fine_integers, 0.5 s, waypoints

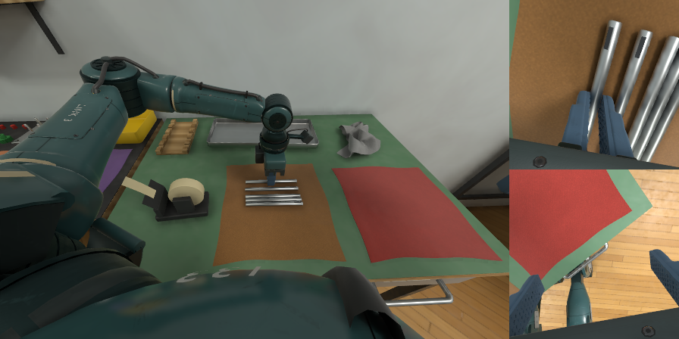R 430 -302 1021, 0 0 -100, 0 -100 0, 110. L 443 141 839, 1 0 -100, -89 -45 -1, 11. Base. Head 25 45. Camera 103 34 1233, 64 30 -71, 42 -91 0
42991,-30151,102104,31416,9,5,11000,44299,14103,83935,-26673,16488,-132,1116,0,0,0,4359,7869

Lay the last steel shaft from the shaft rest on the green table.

42984,-30185,102128,31417,6,4,11000,43603,13737,83876,-26695,16496,57,0,3,-5,1,4335,7869
